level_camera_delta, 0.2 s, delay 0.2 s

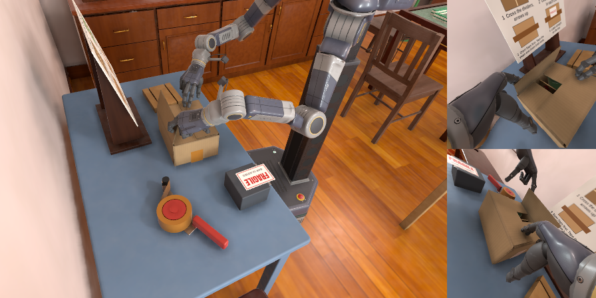R -80 713 961, -9 96 -25, -33 -27 -91, 96, tips 15 -12 123, 24 106 124, 6 106 125, -10 40 66, -21 39 60. L -70 651 710, -7 93 37, 100 7 1, 96, tips 15 13 123, 25 -107 124, 6 -107 125, -10 -40 66, -21 -39 59. Base. Camera 825, 5 72 69, 100 -7 0

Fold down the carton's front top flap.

R502503500501499499500t500499500i500501500m501495501r500500500l500500500 L530518518469508490500t500500500i501503501m500500500r500500500l500500499 B500500500
